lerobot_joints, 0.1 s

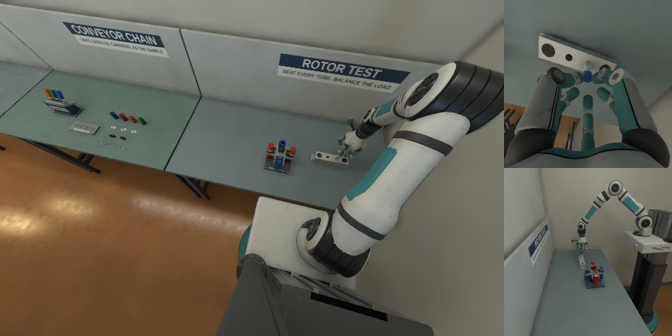R joints 18 40 103 0 36 106, 564 -166 958, 0 0 -100, -56 -83 0, 31, tips 0 -24 147, 22 -7 147, 14 19 146, -14 19 147, -22 -7 146. Torso joints 799. Base. Camera 2 200 1724, 41 10 -90, 24 -97 0
{"j1.pos": 18.4, "j2.pos": 40.0, "j3.pos": 103.5, "j4.pos": 0.1, "j5.pos": 36.4, "j6.pos": 105.6, "grip.pos": 20, "thumb_x.pos": 0.0, "thumb_y.pos": -23.9, "thumb_z.pos": 146.8, "index_x.pos": 22.3, "index_y.pos": -7.0, "index_z.pos": 146.7, "middle_x.pos": 13.7, "middle_y.pos": 19.0, "middle_z.pos": 146.4, "ring_x.pos": -13.8, "ring_y.pos": 19.0, "ring_z.pos": 146.8, "little_x.pos": -22.4, "little_y.pos": -7.0, "little_z.pos": 146.5, "t1.pos": 799.4, "forward.pos": 0.0, "left.pos": 0.0, "turn_left.pos": 0.0}

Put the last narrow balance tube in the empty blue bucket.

{"j1.pos": 18.2, "j2.pos": 40.6, "j3.pos": 103.0, "j4.pos": 0.1, "j5.pos": 36.2, "j6.pos": 105.8, "grip.pos": 20, "thumb_x.pos": 0.0, "thumb_y.pos": -23.8, "thumb_z.pos": 147.3, "index_x.pos": 22.8, "index_y.pos": -7.1, "index_z.pos": 146.9, "middle_x.pos": 14.2, "middle_y.pos": 18.8, "middle_z.pos": 146.8, "ring_x.pos": -14.1, "ring_y.pos": 19.2, "ring_z.pos": 147.0, "little_x.pos": -22.7, "little_y.pos": -7.0, "little_z.pos": 146.6, "t1.pos": 799.2, "forward.pos": 0.0, "left.pos": -0.1, "turn_left.pos": 0.0}
